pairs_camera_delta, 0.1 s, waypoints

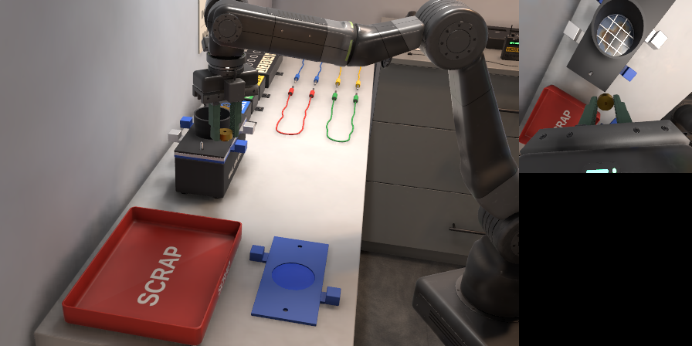R -65 -77 1129, -5 87 48, 87 -21 45, 29. Base. Camera 1483, 5 -87 -48

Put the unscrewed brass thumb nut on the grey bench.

position x=+17 y=+12 z=-7 rotation rx=-0.7 ry=+12.7 rz=+6.9 grip=-29 | base forward=+0 left=+0 turn_left=+0.0
